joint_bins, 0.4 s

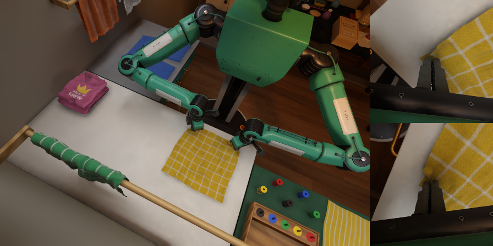R joints 59 39 -84 126 -118 93 -45, 401 -120 793, 1 0 -100, 77 64 1, 2. L joints 67 40 -92 126 66 -87 132, 400 123 793, -1 0 -100, 71 -70 -1, 3. Torso joints 598. Base. Camera 871 -35 1664, -48 -14 -87, -42 90 9

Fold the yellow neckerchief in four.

128 128 129 128 128 127 128 0 128 128 128 128 128 128 128 0 128 128 128 128
